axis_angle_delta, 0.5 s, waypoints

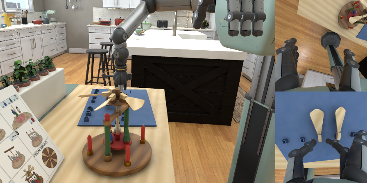R 465 -381 72, -1 -6 -100, -21 -97 6, 25, tips 0 -22 144, 23 96 134, 0 20 147, -23 98 133. L 417 300 479, 0 0 -100, 0 -100 0, 126, tips 0 76 145, 23 -74 147, 0 -74 147, -23 -74 147. Base. Camera 683 680 493, -26 -90 -34, -96 27 3

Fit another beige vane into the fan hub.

right position: 0.1 0.2 0.0; rotation: 0.73 -0.51 -0.46 0.1; thumb: 0.0 0.0 0.0; index: 0.0 0.4 -0.4; middle: 0.0 0.0 0.0; ring: 0.0 0.6 -0.6
left position: 0.0 0.0 0.0
